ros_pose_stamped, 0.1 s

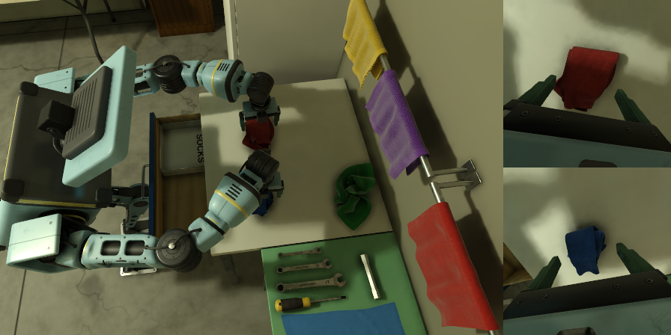R 655 -145 180, 0 -1 -100, 99 -10 0, 104. L 697 127 178, 0 1 -100, 100 3 0, 110. Base. Camera 566 -549 1212, 6 44 -90, 99 -16 -1
right_pose: {position: {x: 0.6555, y: -0.1450, z: 0.1796}, orientation: {x: 0.742, y: 0.671, z: -0.003, w: 0.003}}
right_gripper: {position: 0.1039}
left_pose: {position: {x: 0.6969, y: 0.1267, z: 0.1780}, orientation: {x: -0.697, y: -0.717, z: -0.002, w: 0.004}}
left_gripper: {position: 0.1100}
base: {forward: 0.0000, left: 0.0000, turn_left: 0.000}

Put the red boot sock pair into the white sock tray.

right_pose: {position: {x: 0.6533, y: -0.1468, z: 0.1776}, orientation: {x: 0.742, y: 0.670, z: -0.003, w: 0.003}}
right_gripper: {position: 0.1099}
left_pose: {position: {x: 0.6979, y: 0.1266, z: 0.1770}, orientation: {x: -0.697, y: -0.717, z: -0.002, w: 0.003}}
base: {forward: -0.0001, left: 0.0000, turn_left: 0.000}
